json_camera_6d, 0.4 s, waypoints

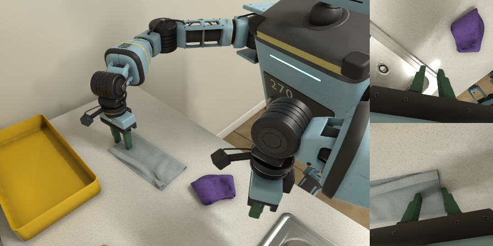R -198 62 773, 3 78 62, -79 -36 49, 43. L 143 166 489, 0 77 64, 29 -61 74, 26. Base. Camera 1463, 0 -77 -64
{"right": {"position": [-0.198, 0.062, 0.773], "rotation": [-0.612, 0.503, -0.610, -0.790, -0.364, 0.492], "gripper": 0.043}, "left": {"position": [0.143, 0.166, 0.489], "rotation": [-0.957, -0.183, 0.225, 0.290, -0.611, 0.737], "gripper": 0.026}, "base": [0.000, 0.000, 0.000]}

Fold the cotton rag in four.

{"right": {"position": [-0.193, 0.066, 0.772], "rotation": [-0.612, 0.502, -0.611, -0.791, -0.364, 0.492], "gripper": 0.021}, "left": {"position": [0.143, 0.166, 0.489], "rotation": [-0.957, -0.184, 0.223, 0.289, -0.605, 0.742], "gripper": 0.026}, "base": [0.000, 0.000, 0.000]}
